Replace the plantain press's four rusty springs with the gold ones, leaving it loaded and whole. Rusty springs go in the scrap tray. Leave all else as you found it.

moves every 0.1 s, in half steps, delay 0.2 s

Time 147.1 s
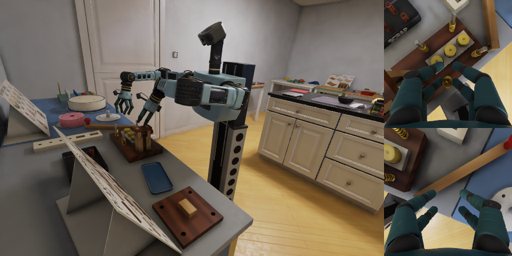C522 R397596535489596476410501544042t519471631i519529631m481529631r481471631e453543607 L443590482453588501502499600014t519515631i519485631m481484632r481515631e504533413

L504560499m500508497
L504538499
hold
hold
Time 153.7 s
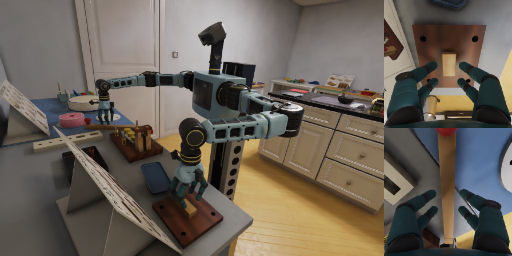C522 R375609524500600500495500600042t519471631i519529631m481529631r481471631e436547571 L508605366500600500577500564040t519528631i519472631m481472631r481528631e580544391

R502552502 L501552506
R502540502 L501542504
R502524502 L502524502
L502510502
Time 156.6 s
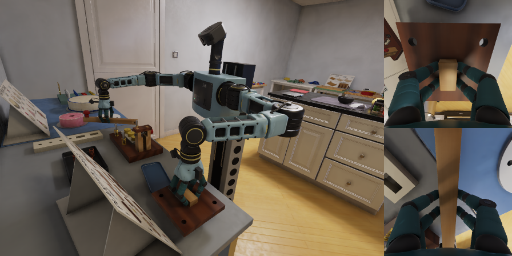C522 R375607524500600500494500600023t519481630i519520631m481520630r481480630e436547571 L508603367500600500577500564026t519521630i519479630m481479630r481521630e580544391

hold
L491490517
L478480533
L459466562
L442454588
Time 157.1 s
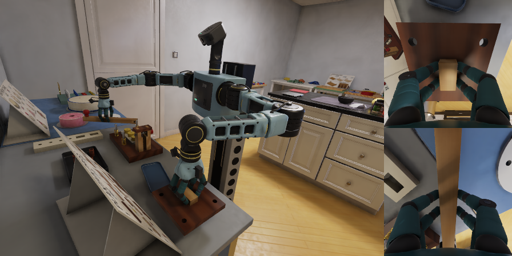C522 R375606524500600501495499600023t519481630i519520631m481520630r481480630e436546571 L507602368500600500577500564026t519521630i519479630m481479630r481521630e580544391

L431446604
L426444611
Re499502496 L426442613500502500500e420488484
L426442613
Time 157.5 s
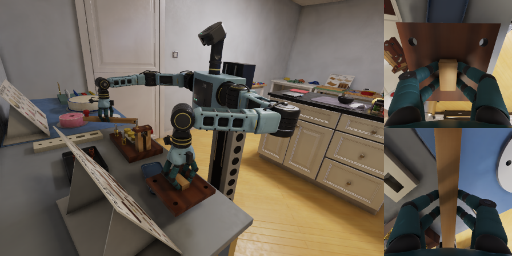C522 R375606524500600501495499600023t519481630i519520631m481520630r481480630e436546571 L497595381501600500577500564026t519521630i519479630m481479630r481521630e572543388

L426442613
L426442613
L426442613
L424442615
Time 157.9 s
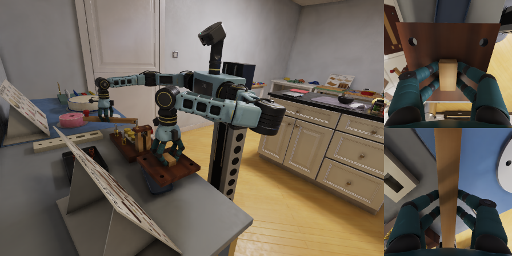C522 R375606524500600501494499600023t519481630i519520631m481520630r481480630e436547571 L486587397501600499577500564026t519521630i519479630m481479630r481521630e562542387

Rm500467482r500531484 L426442613e383472522
L426442613e385466531
L426442613e385464541
L426444613e386466551
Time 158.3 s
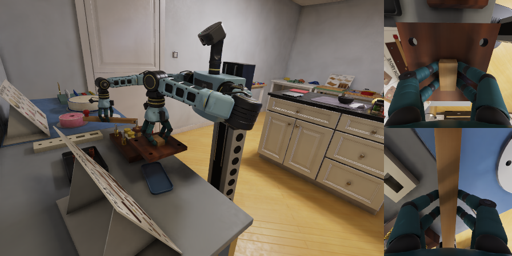C522 R375606524500600501494499600023t519481630i519520631m481520630r481480630e436547571 L474578415501600499577500564026t519521630i519479630m481479630r481521630e543538388

L426444613e390468560
L426444613502502502500e397464570
L428450611e407448579
L428460611e414450587
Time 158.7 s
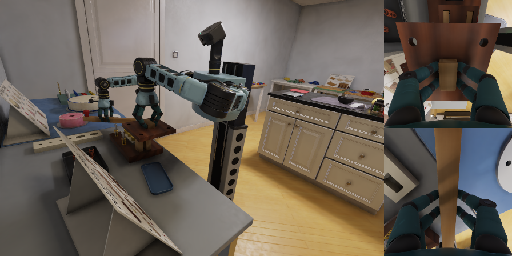C522 R375606524500600500494500600023t519481630i519520631m481520630r481480630e436546571 L461569434501600499577499564026t519521630i519479630m481479630r481521630e524532396

L429480608e420464590
L429500606
L431528604
L432548602
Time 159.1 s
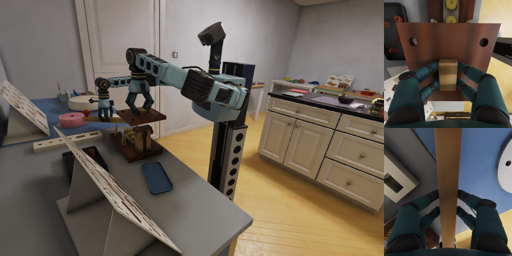C522 R375606524500600500494500600023t519481630i519520631m481520630r481480630e436547572 L448563452501600500577499563026t519521630i519479630m481479630r481521630e509525409

L432564600
L434572598
L440576591
L446578580
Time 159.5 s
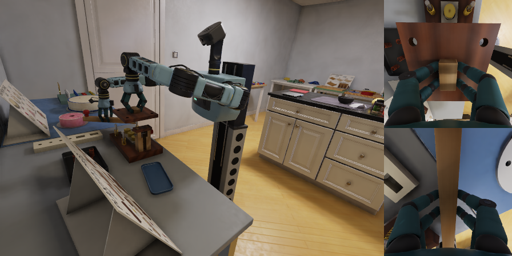C522 R375606524500600500494500600023t519481630i519520631m481520630r481480630e436547572 L436569469502600500578499563026t519521630i519479630m481479630r481521630e498526425

L462572554
L478562531
L494542511
hold
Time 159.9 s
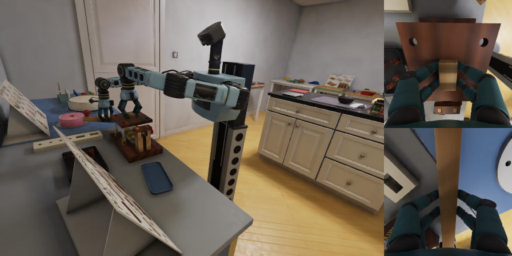C522 R375606525500600500494500600023t519481630i519520631m481520630r481480630e436546572 L427582483502600500577499563026t519521630i519479630m481479630r481521630e490532441

hold
hold
hold
hold
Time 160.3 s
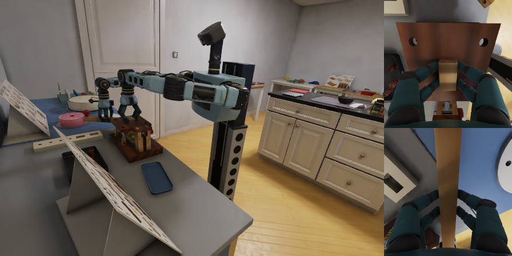C522 R375606524500600500494500600023t519481630i519520631m481520630r481480630e436546571 L425588485501600500578499563026t519521630i519479630m481479630r481521630e490535442

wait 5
L505496497
L507496495
hold
Lt500481493i500532484
hold
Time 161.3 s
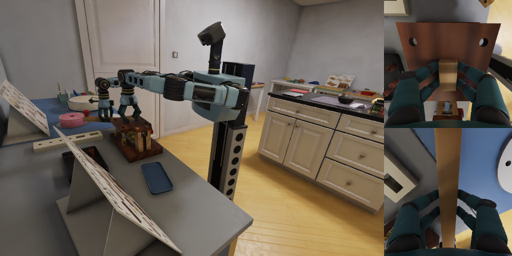C522 R375606524500600500494500600023t519481630i519520631m481520630r481480630e436547571 L426588484500600500578500563026t519521630i519479630m481479630r481521630e490535442

hold
L504500499498500502500
L502506498
L502512498498500502500
L504518499
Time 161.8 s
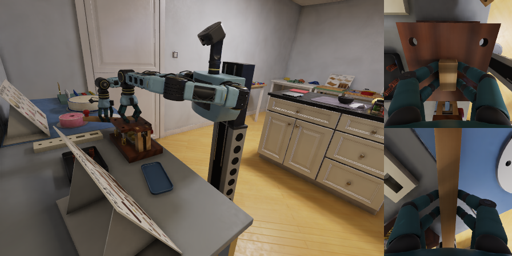C522 R375606524500600500494500600023t519481630i519520631m481520630r481480630e436547571 L426588484500600500578500563026t519521630i519479630m481479630r481521630e490535442

L504516499
L504512499
hold
hold
